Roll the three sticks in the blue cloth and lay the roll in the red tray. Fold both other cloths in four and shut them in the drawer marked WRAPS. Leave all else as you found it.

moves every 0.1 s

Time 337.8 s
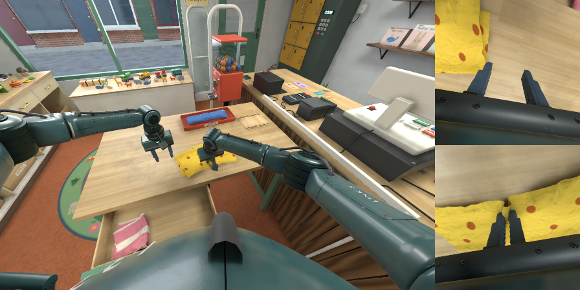C544 R486639365487595530409500460009e551572302 L440623356500600500408500461051e396545299 E502544

R501498499
R501496500
R500494500
R500494499
R501496495
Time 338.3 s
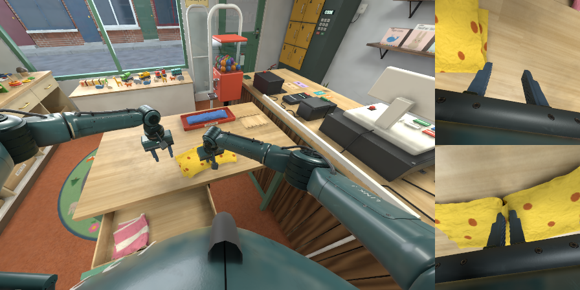C544 R487637364487595530408500460009e552572302 L440623356500600500408500461051e396545299 E502544

R502498492501500501500e512498501
R502499490
R502498490
R502499490500500500500
R502499491
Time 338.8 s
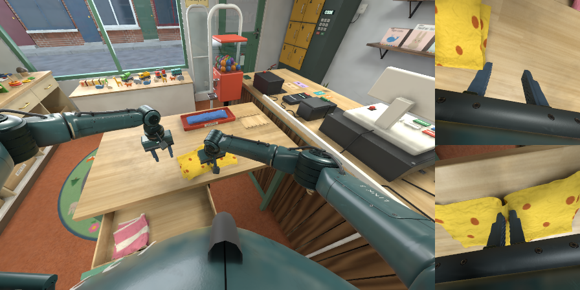C544 R488636359486594531408500460009e558572302 L440623356500600500408500461051e396545299 E502544

hold
R500500498
hold
hold
R500500500501500500500
hold
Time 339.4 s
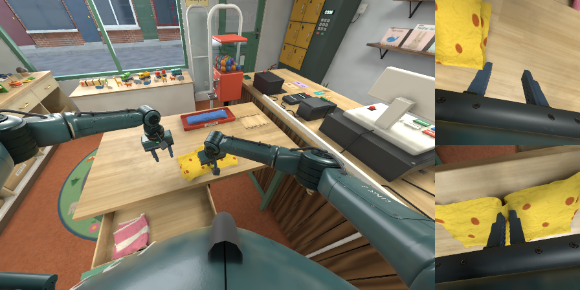C544 R488636358486594531408500460009e559572302 L440623356500600500408500461051e396545299 E502544

R500500498 L503500503
R501500494 L509500507
R502501491 L513500509
R503501489 L515500510
R502501489501500501500 L514500511
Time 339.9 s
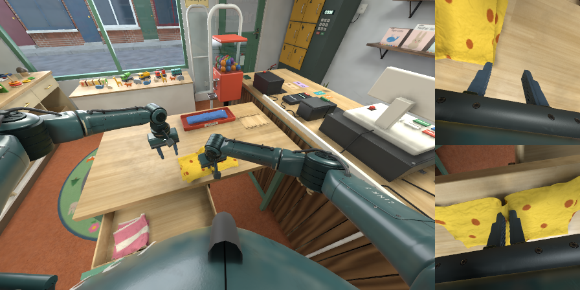C544 R489636354486594532409500460009e561573301 L446623360500600500408500461051e401546302 E502544

R502501490 L514500511
R502501490 L515500510500500500503
R502501489 L515500510e517499509
R502501491 L517501510501500500500
L520501510
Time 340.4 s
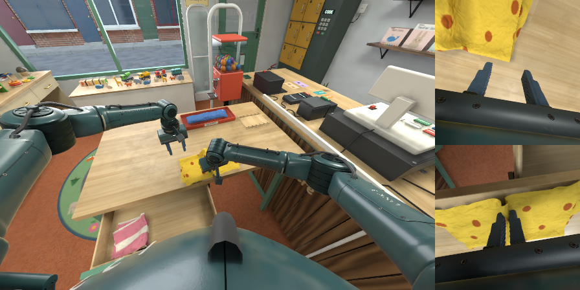C544 R490636349485593533408500460009e566574300 L454622366500600500408500461051e410546307 E502544

R500500499 L523501510502500501504
R500501499 L524502510502500501500
L525502510502500501500
R500500499 L524502510502500501500
R500500499 L524502510
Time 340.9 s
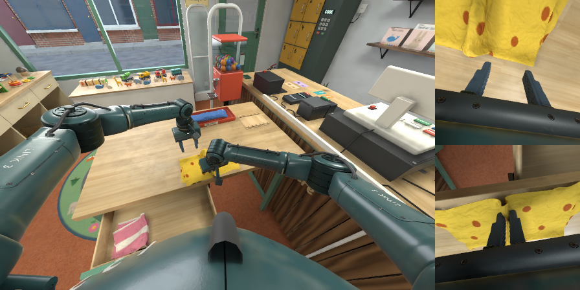C544 R490636349486593532408500460009e566574300 L467623371498600503408500461055e423548311 E502544

R500501499 L524502509502500500500
L519501507
L509501503
L502500501
hold
hold
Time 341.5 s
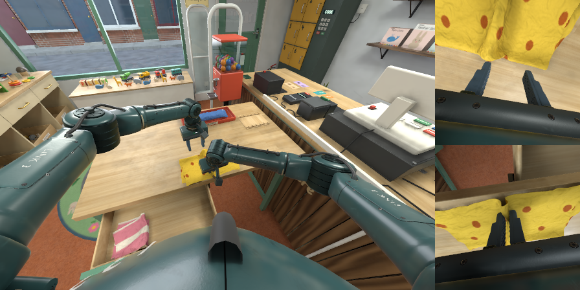C544 R490636349486593532408500460009e566574300 L474624373498600505408500461055e431549312 E502544

hold
hold
R499500499
hold
R500500499
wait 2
L505503501499500500505
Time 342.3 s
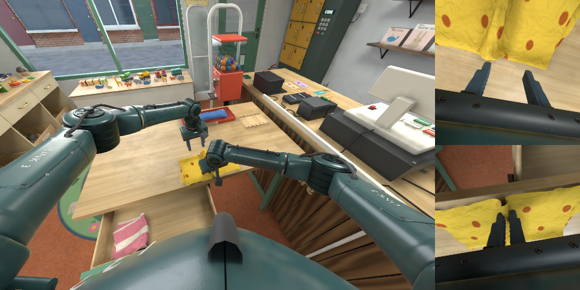C544 R490636348486593532409500460009e566574300 L474624373499600505408500461055e431549312 E502544

L511505501498500500509e517502501
L515506501
L514506501499500499500
L508509500
L503511500
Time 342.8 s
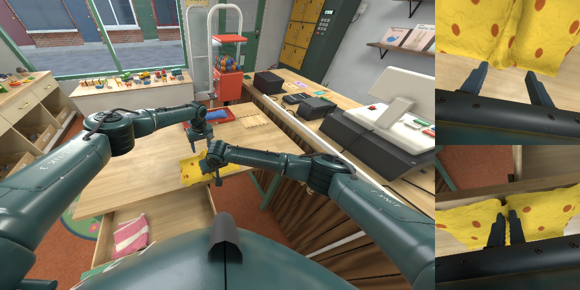C544 R490637348486593532408500460009e566575300 L479628374499600502408500461064e439552313 E502544

L501513500
L501512500
L500513500
L500512500
L500507500
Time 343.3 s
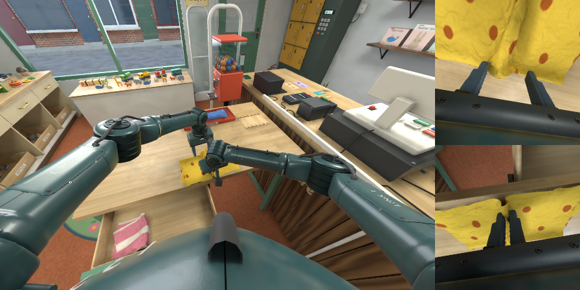C544 R490637348486593532408500460009e566575300 L480634374500600502408500461064e442557312 E502544

hold
hold
L501502501500500500497
L501503502
L502503502500500500494
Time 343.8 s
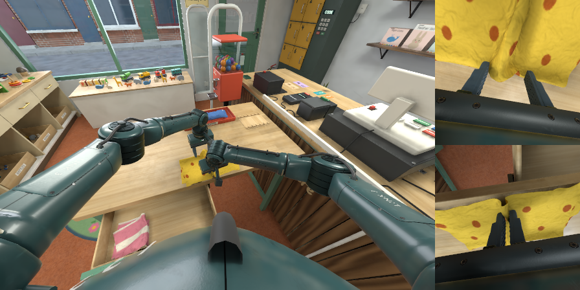C544 R490637348486593532408500460009e566575300 L480636374500600502408500461058e443558311 E502544

L502503502
hold
hold
hold
L500500500500500500491
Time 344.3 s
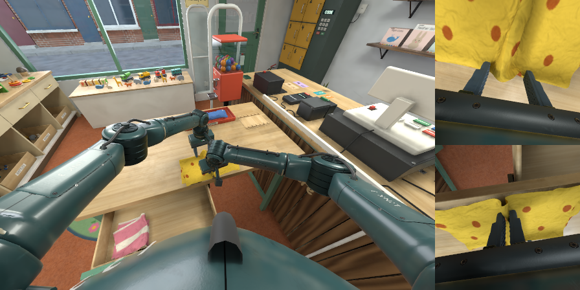C544 R490637348486593532408500460009e566575300 L481637374500600502408500461054e445558311 E502544

hold
L500500500
hold
L500500500500500500492
hold
hold
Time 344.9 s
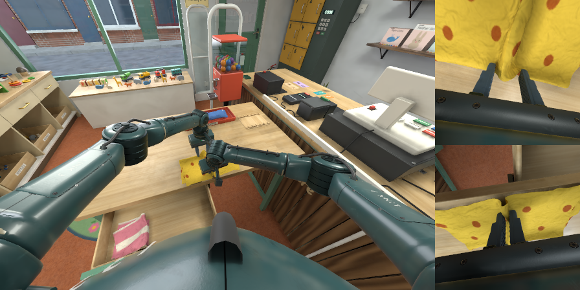C544 R490637348486593532408500460009e566575300 L481637374500600502408500461041e445558311 E502544

hold
L500500500500500500492
hold
hold
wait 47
L500500500500500500492
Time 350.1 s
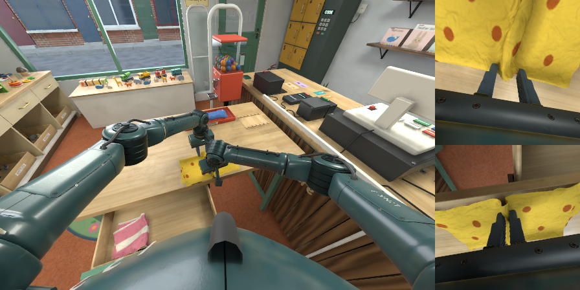C544 R490637348486593532408500460009e566575300 L481637374500600502408500461033e445558311 E502544

hold
hold
hold
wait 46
L500500500500500500491
hold
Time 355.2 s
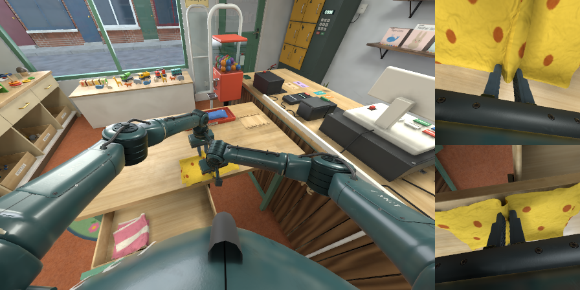C544 R490637348486593532408500460009e566575300 L481637374500600502408500461017e445558311 E502544

hold
hold
L500500500500500500493
hold
hold
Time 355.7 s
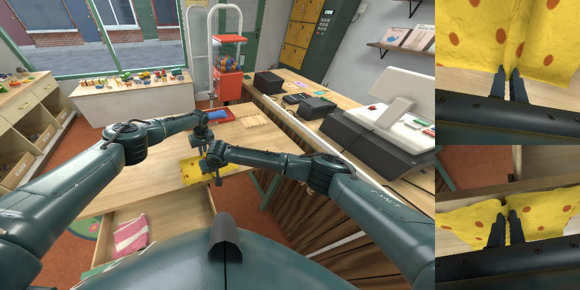C544 R490637348486593532408500460009e566575300 L481637374500600502408500461009e445558311 E502544

L500500500500500500497
hold
L500500500500500500506
hold
hold
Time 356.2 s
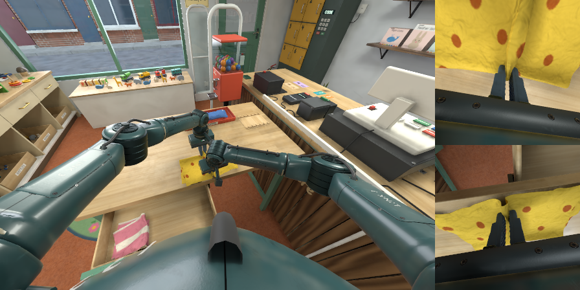C544 R490637348486593532408500460009e566575300 L481637374500600502408500461008e445558311 E502544

L500500500500500500495
hold
hold
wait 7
R500495500 L500495500499500500500
R500490500 L500490499
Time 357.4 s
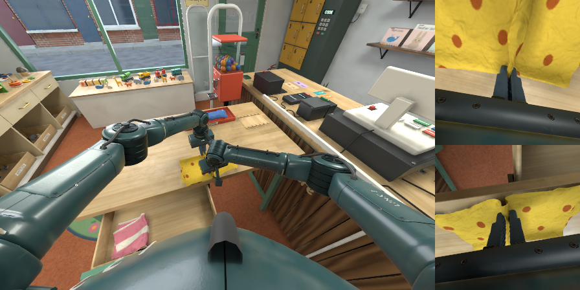C544 R490636348486593532409500460009e566574300 L481636374500600501408500461002e445558311 E502544

R501487500499501499500 L500487499499500500500
R501488500 L499488499499500499500
R500488500 L500488499499500499500
R501488500499500500500 L500488499499500500500
R501488500498500500500 L500488499498500500500
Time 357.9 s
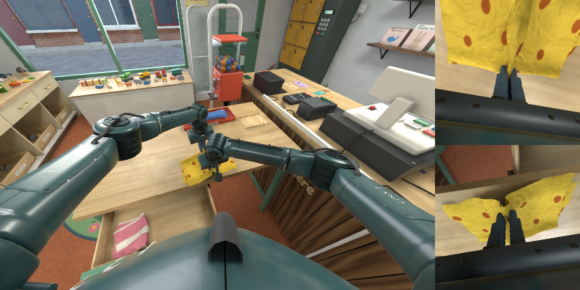C544 R490630348487594531408500460009e567572301 L481629374500600500408500461002e442555312 E502544

R501489500e500491504 L500489500
R500493500 L500494500
R500497500500501499500
hold
R500500500500500500500 L500500500
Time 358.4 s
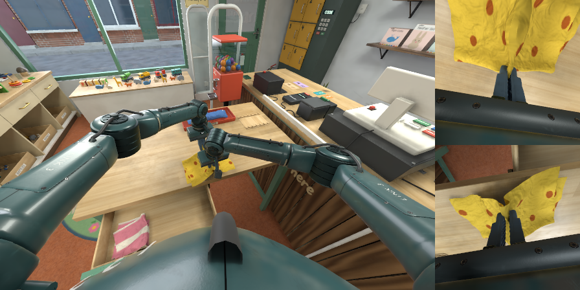C544 R490627348488595530408500461009e566569303 L480627374500600498408500461002e442553312 E502544

R500499500 L500499500
R500493500 L500492499
R500486500 L500486499
R500483499 L500482500500500499500e493487502
R501483499499500500500 L499483499499500499500
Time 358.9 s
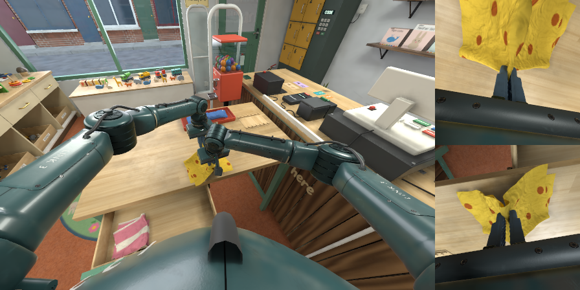C544 R490622348487594530408500461009e567567303 L481622374501600499408500461002e440550313 E502544

R501483500 L499483499
R500483500 L500483499
R500483500500500499500 L500482500
R500482500 L499483500499500500500
R499483499499500500500 L499483500
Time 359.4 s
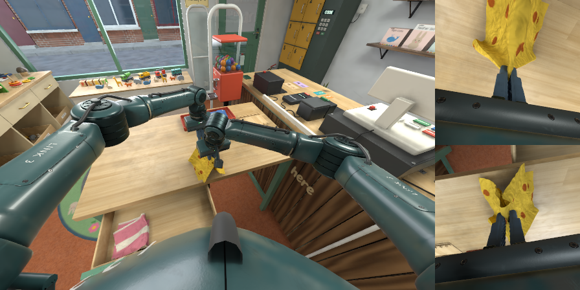C544 R491612348488595529408500461009e568563305 L480612373501600497408500461003e437545313 E502544

R500483500 L500482500
R500482500 L500483499
R500483499500499500500 L499484498499499500500
R499489497500495499500 L495489494499495499500
R498495495499491499500 L491494489499491499500
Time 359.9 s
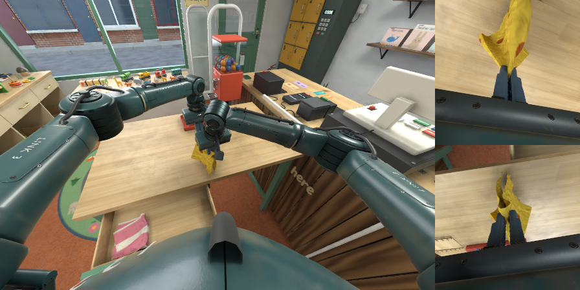C544 R490604348487595529409500459009e568560306 L480604373501600497409500460002e434541313 E502544

R497498493499489500500e501500500 L488497487499489499500e476493497
R497497493499489500500e504496500 L488497487498488499500
R497497493499488500500e503494501 L488498487498488499500
R497497494500488500500 L488498487499488500500
R497498493500489500500 L488497487499488500500
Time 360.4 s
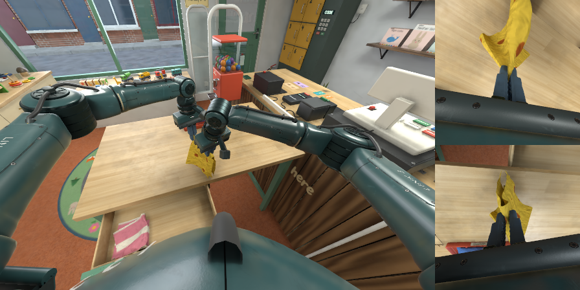C544 R489602344482595524420500439008e570558306 L473603365504600496420500439002e421538311 E502544

R497497493499489499500 L488497487499489499500
R495498493499488499500 L487498484499488499500
R492500492499487499500 L486500481499487499500
R490500490499486499500 L486500479499487499500
R490500490500487499500 L486500479499487499500
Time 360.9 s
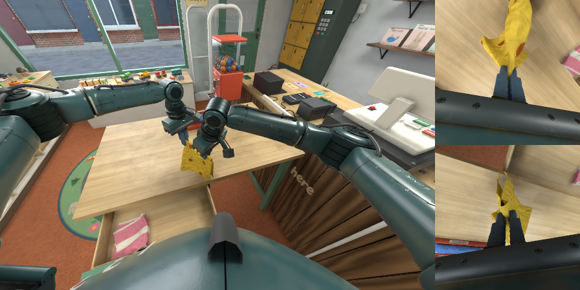C544 R485602339479596518437500423008e569558306 L465602356506600496436501423002e408537306 E502544

R490500491500487499500 L485500480499487499500
R490500491499487500500 L485500480498487499500e478495487
R491500491499487500500 L485500479498486499500
R491500490499487499500 L486500479499486499500
R491500490500486499500 L486500479499487499500
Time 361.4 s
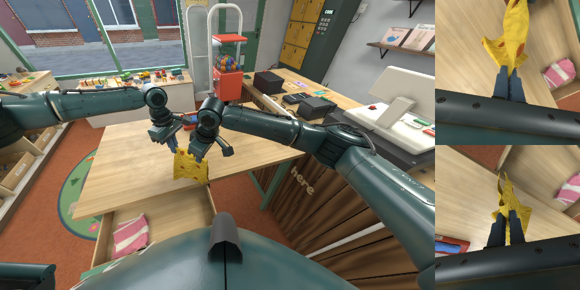C544 R480601334476596512457500410008e565557307 L457601345509599496458501409002e395535299 E502544

R491500490500486499500 L485500480499487499500
R491500491499487499500 L485500480499487499500
R491500491499487499500 L486500480499487499500
R491500491499487499500 L486500480499487500500
R491500491500487499500 L486500479499487500500
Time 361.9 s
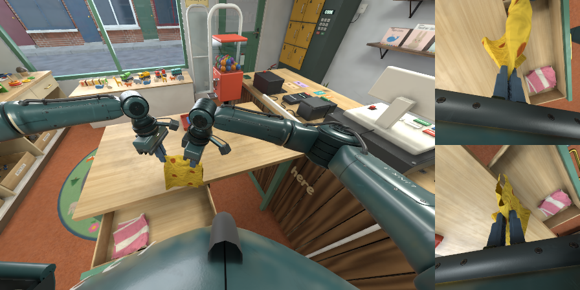C544 R476601329476597505481500402008e561557307 L450601334512599498481500402002e385536289 E502544

R491501491500488499500e492496501 L488500479500488499500
R491501490500488499500 L491501479500488499500
R492501490500488500500 L492501480500488500500
R492501490500489500500 L493502480499488500500
R491501490500489499500 L493501480499488499500
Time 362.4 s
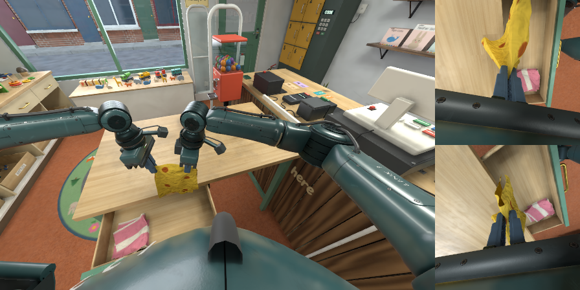C544 R471602324476597499504500400008e557557307 L444602323513599501504500400002e377536279 E502544

R491501491500488499500 L492501479499489499500
R491501491500488500500 L492501479500489500500
R491501490499489500500 L493501479500488500500
R491501490499489499500 L493501479500488500500
R492501491500489499500 L493501481499490499500
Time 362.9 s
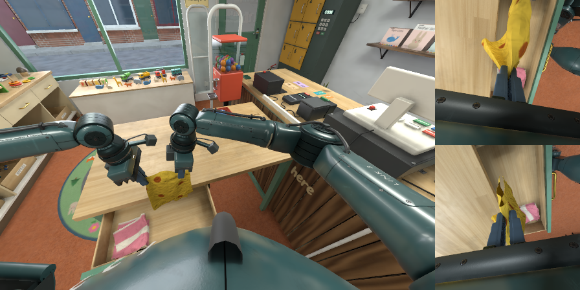C544 R466603319478597494525500403008e552557307 L440602312513599504526501403002e371538268 E502544

R495501495501493500500 L496501488499494499500
hold
L500500500
hold
hold
